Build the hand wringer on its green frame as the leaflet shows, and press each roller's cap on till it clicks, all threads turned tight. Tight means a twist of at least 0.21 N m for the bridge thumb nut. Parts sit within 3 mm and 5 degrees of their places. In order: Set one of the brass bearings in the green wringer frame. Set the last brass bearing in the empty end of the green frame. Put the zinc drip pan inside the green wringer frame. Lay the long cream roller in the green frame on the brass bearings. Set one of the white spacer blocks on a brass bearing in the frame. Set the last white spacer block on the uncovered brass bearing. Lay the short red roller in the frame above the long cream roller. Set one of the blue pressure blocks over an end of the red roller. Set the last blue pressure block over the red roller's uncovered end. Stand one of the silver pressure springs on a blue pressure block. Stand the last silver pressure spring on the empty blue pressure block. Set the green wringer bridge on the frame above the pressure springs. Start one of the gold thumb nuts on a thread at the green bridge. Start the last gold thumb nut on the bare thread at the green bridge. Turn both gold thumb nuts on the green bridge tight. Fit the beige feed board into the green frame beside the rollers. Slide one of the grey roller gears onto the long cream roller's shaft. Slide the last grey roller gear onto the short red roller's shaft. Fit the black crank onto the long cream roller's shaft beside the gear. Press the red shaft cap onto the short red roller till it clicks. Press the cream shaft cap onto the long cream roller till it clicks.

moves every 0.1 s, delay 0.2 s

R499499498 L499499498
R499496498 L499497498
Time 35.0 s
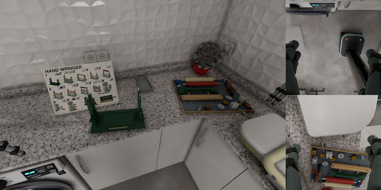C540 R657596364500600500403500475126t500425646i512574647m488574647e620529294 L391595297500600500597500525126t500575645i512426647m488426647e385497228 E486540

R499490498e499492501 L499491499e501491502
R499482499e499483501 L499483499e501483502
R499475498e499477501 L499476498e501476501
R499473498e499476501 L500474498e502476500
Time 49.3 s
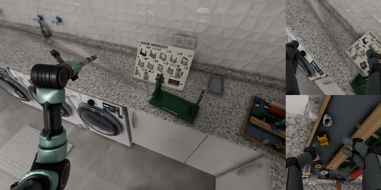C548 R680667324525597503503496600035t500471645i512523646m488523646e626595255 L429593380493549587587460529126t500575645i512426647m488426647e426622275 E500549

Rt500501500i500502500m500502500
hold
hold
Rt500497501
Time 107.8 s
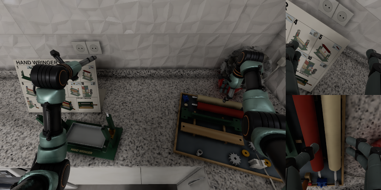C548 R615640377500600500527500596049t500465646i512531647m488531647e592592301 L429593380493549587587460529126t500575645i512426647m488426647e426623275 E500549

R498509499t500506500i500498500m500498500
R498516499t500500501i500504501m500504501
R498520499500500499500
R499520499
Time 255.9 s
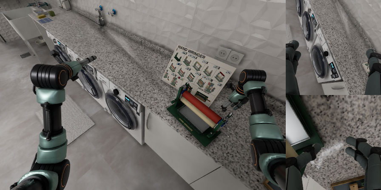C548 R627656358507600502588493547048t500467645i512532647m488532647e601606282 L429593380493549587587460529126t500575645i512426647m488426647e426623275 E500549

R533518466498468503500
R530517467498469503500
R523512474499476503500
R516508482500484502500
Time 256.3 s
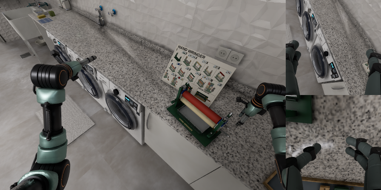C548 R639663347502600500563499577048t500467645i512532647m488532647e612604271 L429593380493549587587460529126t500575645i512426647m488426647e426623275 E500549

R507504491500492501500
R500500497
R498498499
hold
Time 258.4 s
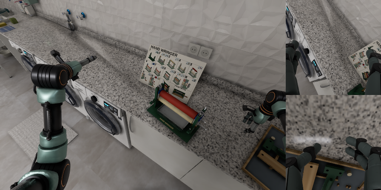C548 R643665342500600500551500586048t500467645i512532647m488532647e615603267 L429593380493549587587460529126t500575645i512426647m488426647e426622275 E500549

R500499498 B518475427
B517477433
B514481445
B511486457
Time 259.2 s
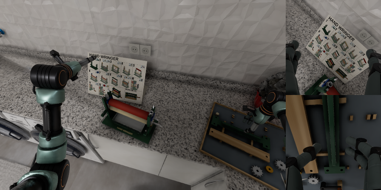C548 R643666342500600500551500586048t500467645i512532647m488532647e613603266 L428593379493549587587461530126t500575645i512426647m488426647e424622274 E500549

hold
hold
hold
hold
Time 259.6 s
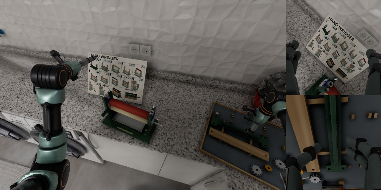C548 R644665342500600500551500586048t500467645i512532647m488532647e615603268 L429593380493549587587460529126t500575645i512426647m488426647e426623275 E500549

hold
hold
hold
hold
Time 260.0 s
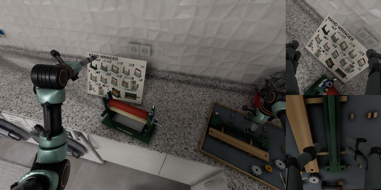C548 R643666342500600500551500586048t500467645i512532647m488532647e614603267 L429593380493549587587460529126t500575645i512426647m488426647e426623275 E500549

R497508501
R494518503
R492526503
R494526502
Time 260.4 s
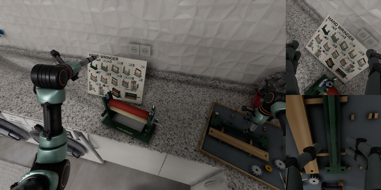C548 R642671343500600500551500586048t500467645i512532647m488532647e612605269 L429593380493549587587460529126t500575645i512426647m488426647e426623275 E500549

R497523500
R498518499
R499509499
R499502499
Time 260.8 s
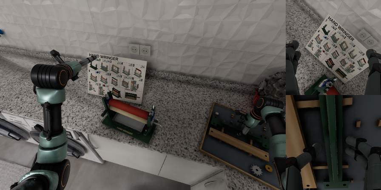C548 R641680343500600500551500586048t500467645i512532647m488532647e609607272 L429593380493549587587460529126t500575645i512426647m488426647e426623275 E500549

hold
hold
Rt500508500i500491500m500491500
Rt500502500i500498500m500498500
Rt500511497i500491498m500491498
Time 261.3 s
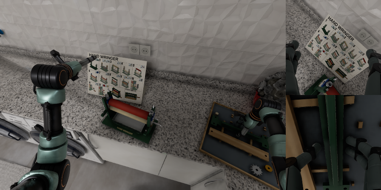C548 R641680344500600500551500586046t500468646i512531647m488531647e608607272 L429593380493549587587460529126t500575645i512426647m488426647e426623275 E500549

Rt500505500i500494500m500494500
Ri500495500m500495500
Rt500501500i500498500m500498500
Rt500512496i500491497m500491497
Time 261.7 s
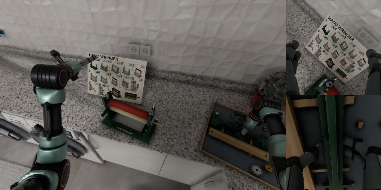C548 R641680344500600500551500586033t500474645i512525647m488525647e608607272 L429593380493549587587460529126t500575645i512426647m488426647e426623275 E500549

Rt500522491i500484494m500484494
R499494499t500525489i500481493m500481493
R499485499t500526489i500480493m500480493
R497473501
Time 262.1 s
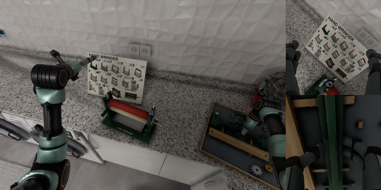C548 R641680343500600500551500586030t500476644i512523646m488524646e608607272 L429593380493549587587460529126t500575645i512426647m488426647e426623275 E500549

R491464504t500525490
R478467511500502501500
R460481522499504503500
R447494530499504505500
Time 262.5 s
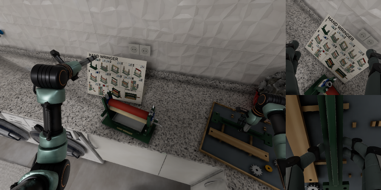C548 R635668347499600500553501585030t500477644i512524646m488524646e610606271 L429593380493549587587460529126t500575645i512426647m488426647e425623275 E500549

R443498533499504504500
R444496531499503503500
R441493530499503503500
R442488528499502503500
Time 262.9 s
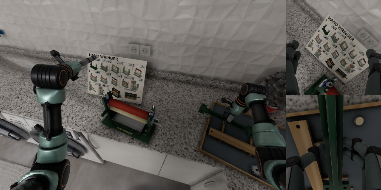C548 R612668360493600498557506582030t500477644i512524646m488524646e597608282 L429593380493549587587460529126t500575645i512426647m488426647e426622275 E500549

R443485525499501502500
R443482524
R443480523499500501500
R443477522
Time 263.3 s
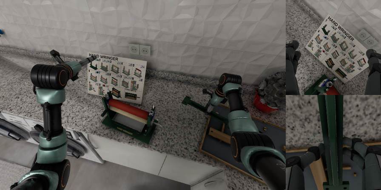C548 R591664370491600497558508581030t500477644i512524646m488524646e582607293 L429593380493549587587460529126t500575645i512426647m488426647e426623275 E500549

R442474521
R443472518
R443469516500499499500
R445468512500499498500
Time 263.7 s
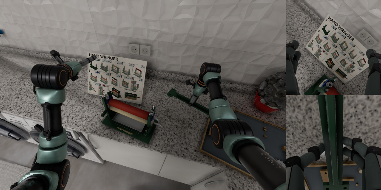C548 R568654380490599496558509581030t500477644i512524646m488524646e568601302 L429593380493549587587460529126t500575645i512426647m488426647e426623274 E500549

R444466511501499498500
R446464509502498498500
R445462507502498497500
R446461504502498496500
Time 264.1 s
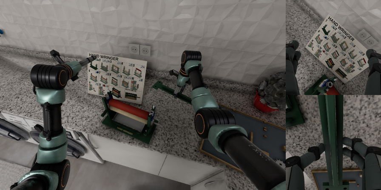C548 R545642385493600497556507582030t500477644i512524646m488524646e554593307 L429593379493549587587460529126t500575645i512426647m488426647e426623274 E500549

R448460501502498496500
R458466499502499497500
R469473499502499498500
R484485498
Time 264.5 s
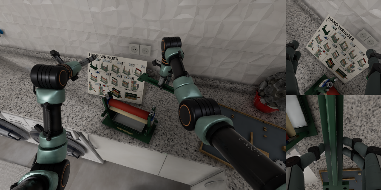C548 R523626387499600500555501584030t500477644i512524646m488524646e541584310 L429593379493549587587460529126t500575645i512426647m488426647e427623275 E500549

R494492498
R501497498500500500500
hold
hold
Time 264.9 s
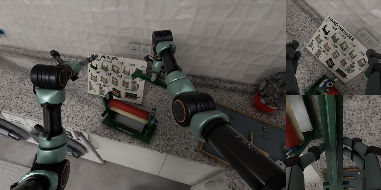C548 R520624387500600500554500584030t500477644i512524646m488524646e537581310 L429593379493549587587460529126t500575645i512426647m488426647e426623274 E500549

hold
hold
hold
R502498497
hold
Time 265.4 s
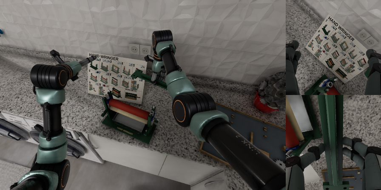C548 R520624387500600500554500584030t500477644i512524646m488524646e538581310 L429593379493549587587460529126t500575645i512426647m488426647e426623275 E500549

hold
hold
B499501501
B493505506
B480513515
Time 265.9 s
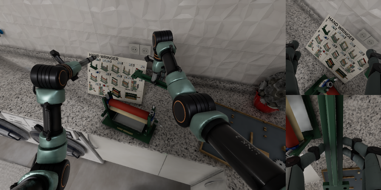C548 R520624387500600500554500584030t500477644i512524646m488524646e537581310 L429593379493549587587460529126t500575645i512426647m488426647e426623274 E500549

B467522524
B457528531
B454531534
B458528531
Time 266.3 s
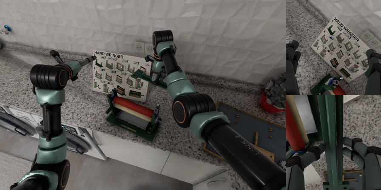C549 R519625385499600499554501584030t500477644i512524646m488524646e532582304 L428593378493550587587461530126t500575645i512426647m488426647e421622267 E500549

B466522525
R508502505 B480513515
hold
hold
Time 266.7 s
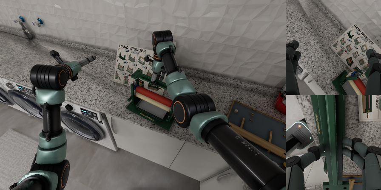C548 R521623388501600501554499584030t500477644i512523646m488524646e541581313 L430593380494549587587459529126t500575645i512426647m488426647e430623277 E500549

hold
hold
hold
hold
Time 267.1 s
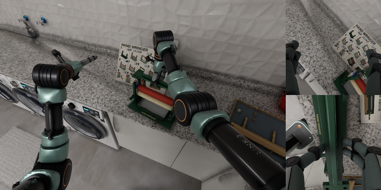C549 R520625387500600499554501584030t500477644i512524646m488524646e536580308 L428594379493550587587461530126t500575645i512426647m488426647e425622273 E500549

hold
hold
hold
hold
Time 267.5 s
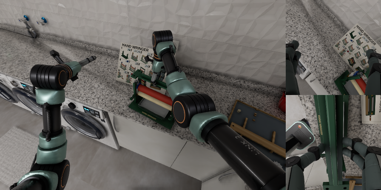C548 R520623387500600500554500584030t500477644i512524646m488524646e538581311 L429593380493549587587460529126t500575645i512426647m488426647e427623276 E500549

R501500499
R499502498
R499504497
R500504498
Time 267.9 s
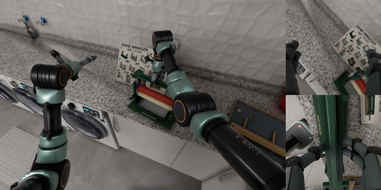C548 R520625387500600500554500584030t500477644i512524646m488524646e537581310 L429593379493549587587460529126t500575645i512426647m488426647e426623274 E500549

hold
hold
hold
R501497497
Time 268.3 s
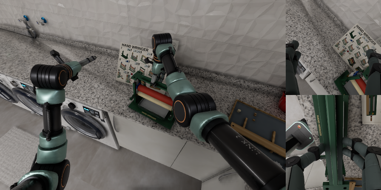C548 R520627388500600500554500584030t500477644i512524646m488524646e538581310 L429593380493549587587460529126t500575645i512426647m488426647e426623275 E500549

hold
hold
hold
R501498498
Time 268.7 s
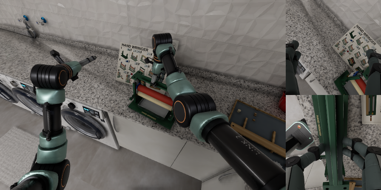C548 R520627387500600500554500584030t500477644i512524646m488524646e538581310 L429593379493549587587460529126t500575645i512426647m488426647e426623275 E500549

R501499498
R500501497
R499502496
R499503496501499500500
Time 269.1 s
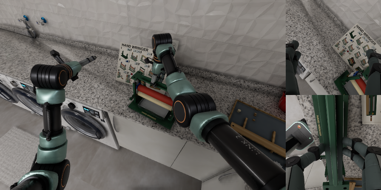C548 R520627387500600500554500584030t500477644i512524646m488524646e538581310 L429593379493549587587460529126t500575645i512426647m488426647e426623274 E500549

R500503497
R500504497
R501503497
R501504497
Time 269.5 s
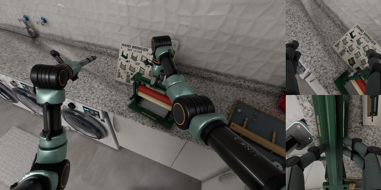C548 R519630387500600501553499585030t500477644i512524646m488524646e537583309 L429593379493549587587460529126t500575645i512426647m488426647e426623275 E500549

R501503498
R501503498
R501503498
R501503497
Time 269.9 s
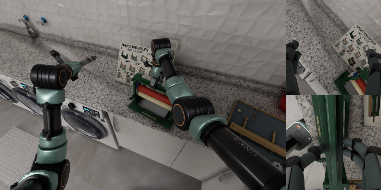C548 R519632387500600501553500585030t500477644i512524646m488524646e537584309 L429593379493549587587460529126t500575645i512426647m488426647e426623274 E500549

R501503497
R501503498
R501503498
R501497497
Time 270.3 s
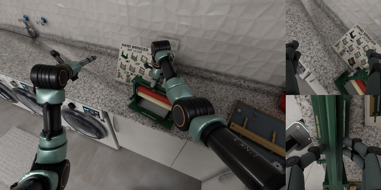C548 R519635387500600501553500585030t500477644i512524646m488524646e538584309 L429593379493549587587460529126t500575645i512426647m488426647e426623275 E500549

R501497497
hold
hold
hold
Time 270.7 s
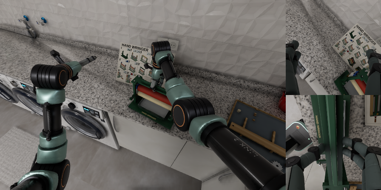C548 R520635387500600500553500584030t500477644i512524646m488524646e538584309 L429593380493549587587460529126t500575645i512426647m488426647e426623275 E500549

hold
R500499498t500519493i500485496m500485496
Rt500507498i500495499m500495499
Rt500499500i500501500m500501500
Rt500498500i500502500m500502500
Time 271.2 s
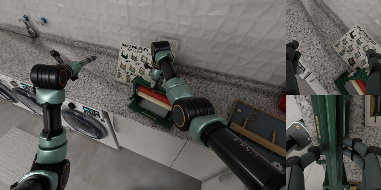C548 R519635387500600501553499584031t500476644i512524646m488524646e537584309 L429593380493549587587460529126t500575645i512426647m488426647e426623275 E500549

Rt500497500i500503500m500503500
Rt500496500i500504500m500504500
Rt500494500i500505500m500505500
hold
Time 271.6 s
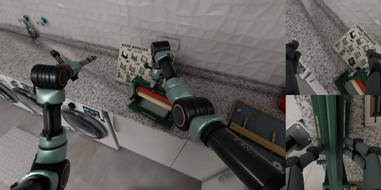C548 R519635387500600501553499585037t500473645i512527647m488527647e538584309 L429593380493549587587460529126t500575645i512426647m488426647e426623275 E500549

Rt500497501
Rt500498501
hold
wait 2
R501488498
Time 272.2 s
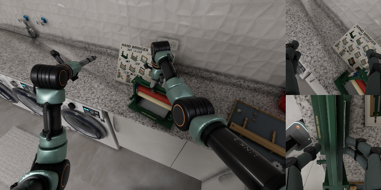C548 R519635387500600501553500585047t500467646i512531647m488531647e538584309 L429593380493549587587460529126t500575645i512426647m488426647e426623275 E500549

R504477498
R518469501500497499500
R536471503500494499500
R552482505501490499500
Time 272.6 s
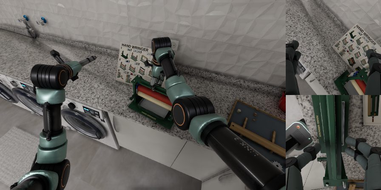C548 R522628387501600501552499585047t500467646i512531647m488531647e539583310 L429593380493549587587460529126t500575645i512426647m488426647e427623275 E500549

R560497505501488499500
R563509504502486499500
R561515502502484499500
R558522495501482499500
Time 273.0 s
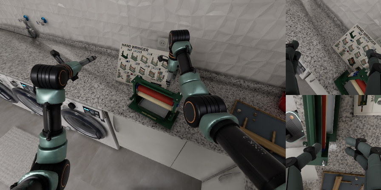C548 R547626390502600503535497594047t500467646i512531647m488531647e550586311 L429593380493549587587460529126t500575645i512426647m488426647e426623275 E500549

R554525489500481499500
R551528483498480500500
R550529480498478501500
R549529478498477501500
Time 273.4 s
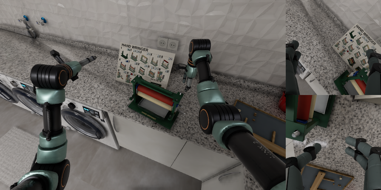C548 R570637386501600502507498600047t500467646i512531647m488531647e564594307 L429593380493549587587460529126t500575645i512426647m488426647e426623275 E500549

R549528476498476500500
R548527475498474500500
R547526474499474501500
R547524472500473501500
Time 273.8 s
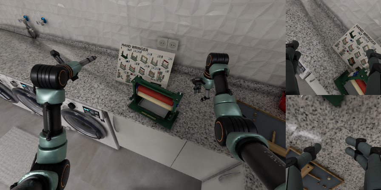C548 R587647378500600500477500597047t500467646i512531647m488531647e577602299 L429593380493549587587460529126t500575645i512426647m488426647e426623275 E500549

R546522471500473500500
R546522470500471500500
R547522469500470500500
R545521468501470500500
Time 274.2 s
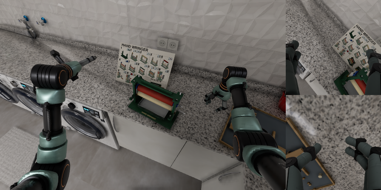C548 R607658366499600499441500581047t500467646i512531647m488531647e591607289 L429593380493549587587460529126t500575645i512426647m488426647e426623275 E500549

R541518470501472499500
R531514476501478499500
R521509483500485499500
R510503491500492500500
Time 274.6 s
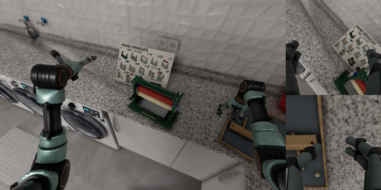C548 R624666355500600500415500552047t500467646i512531647m488531647e602608278 L429593380493549587587460529126t500575645i512426647m488426647e426623275 E500549

hold
R499499499
hold
hold
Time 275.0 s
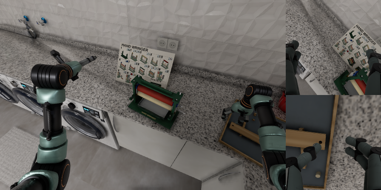C548 R627667353499600500411499546047t500467646i512531647m488531647e604608276 L429593380493549587587460529126t500575645i512426647m488426647e426623275 E500549

hold
R499498499
R498498500
hold
R499499499
hold
